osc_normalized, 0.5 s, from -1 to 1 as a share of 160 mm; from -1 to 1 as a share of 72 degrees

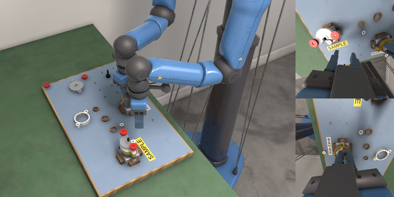R 384 6 108, -1 0 -100, 98 22 -1, 14. L 417 157 135, 0 0 -100, -49 -87 0, 39. Base. Camera 779 864 1004, -35 -63 -70, -87 49 0

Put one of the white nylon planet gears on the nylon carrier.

[-0.003, -0.001, -0.028, -0.002, -0.005, 0.000, 0.99, 0.000, 0.000, 0.000, 0.000, 0.000, 0.000, 0.17, 0.000, 0.000, 0.000]
